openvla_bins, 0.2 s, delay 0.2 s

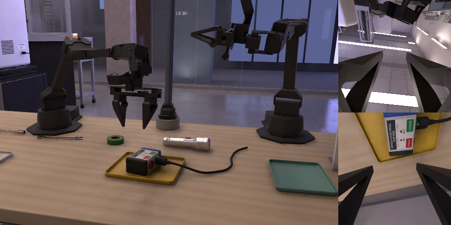R -101 32 888, -8 100 1, 90 8 -43, 66. L 76 -218 864, -96 -18 21, -26 29 -92, 36. Camera 395, 1 -97 -25

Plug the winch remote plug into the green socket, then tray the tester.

done
